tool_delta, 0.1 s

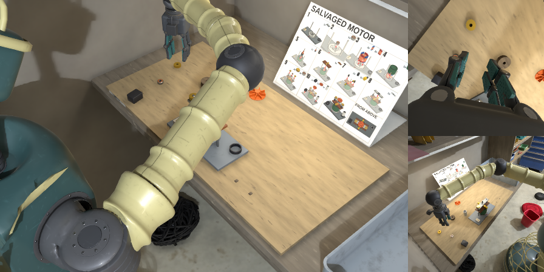R -116 935 1366, -1 100 -2, 95 0 -30, 42. Base. Camera 1068, -2 70 71, 100 3 0

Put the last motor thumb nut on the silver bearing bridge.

R544475512500502459500 B500500500
